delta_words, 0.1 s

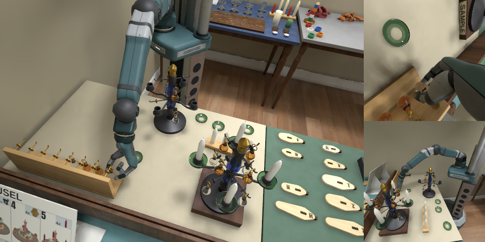R -180 716 399, -65 66 -38, 76 54 -35, 13, tips 15 26 124, 15 64 126, 6 44 67. Base. Camera 785, 6 73 68, 100 -8 0

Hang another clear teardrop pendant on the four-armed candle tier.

R right 4 up 8 away 11 tipaway 0 close 13t500508499i501491498m500500498 B500500500
